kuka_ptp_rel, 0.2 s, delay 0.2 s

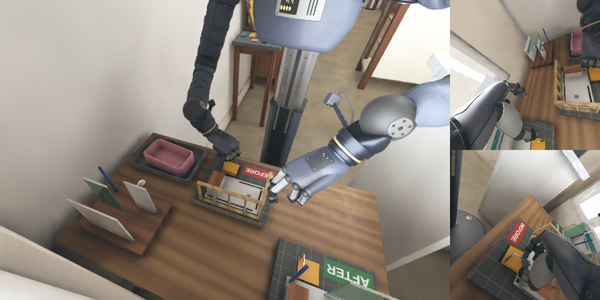R joints 1 20 -25 101 -126 79 101, 353 -91 914, 8 3 -100, -20 98 1, 0, tips 18 37 106, 20 51 108, 7 45 62, -10 43 56, -22 42 51. L joints 89 52 -115 111 63 -31 25, 499 150 1088, -1 0 -100, -68 73 0, 75, tips 15 -2 124, 24 -92 125, 7 -91 126, -10 -41 66, -21 -39 59. Torso joints 924. Base. Camera 784 135 1487, -60 -33 -73, -47 88 -1

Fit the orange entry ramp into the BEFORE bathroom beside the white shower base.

R: PTP_REL {A1 0.39, A2 -0.53, A3 0.06, A4 -1.52, A5 1.10, A6 -0.08, A7 -0.73}
R: GRIP(0.3)
